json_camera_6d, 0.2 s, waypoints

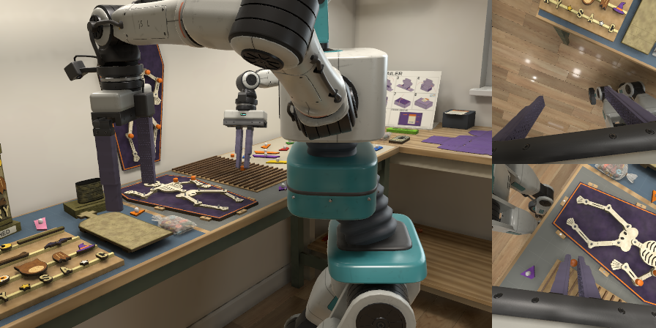R -10 1 1456, -6 100 -6, -95 -4 30, 15. L -187 41 782, 4 96 27, 18 -27 95, 128. Base. Camera 478, -4 -96 -27
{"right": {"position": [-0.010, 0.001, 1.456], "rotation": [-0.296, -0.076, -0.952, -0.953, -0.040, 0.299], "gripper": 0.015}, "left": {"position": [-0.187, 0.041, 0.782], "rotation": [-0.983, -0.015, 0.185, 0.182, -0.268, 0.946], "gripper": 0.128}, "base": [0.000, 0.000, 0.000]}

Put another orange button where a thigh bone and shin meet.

{"right": {"position": [-0.055, 0.013, 1.424], "rotation": [-0.296, -0.078, -0.952, -0.953, -0.048, 0.300], "gripper": 0.000}, "left": {"position": [-0.187, 0.041, 0.782], "rotation": [-0.983, -0.014, 0.185, 0.182, -0.268, 0.946], "gripper": 0.128}, "base": [0.000, 0.000, 0.000]}
